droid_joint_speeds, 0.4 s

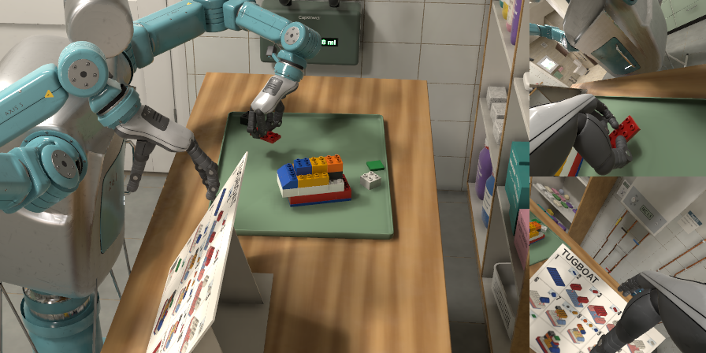R joints 52 124 5 113 123 -81 22, 370 -392 321, 0 0 -100, 100 0 0, 96, tips 15 -12 123, 21 106 124, 4 106 125. L joints 112 57 -95 102 130 -84 -81, 448 222 53, -1 1 -100, 55 83 0, 8, tips 18 -30 106, 18 -62 108, 7 -44 67. Torso joints 170. Base. Camera 619 -1457 1036, -9 84 -54, 100 10 -1

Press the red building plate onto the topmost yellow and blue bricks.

[0.00, 0.00, 0.00, 0.00, 0.00, 0.00, 0.00, 0.00, 0.000, 0.000, 0.000, 0.000, 0.000, 0.000, 0.000, 0.000, 0.000, 0.11, -0.28, 0.00, -0.11, -0.06, 0.43, 0.73, 0.96, 0.000, -0.003, 0.000, 0.002, 0.002, 0.000, 0.000, 0.000, -0.003, 0.001, 0.000, 0.000, 0.000]
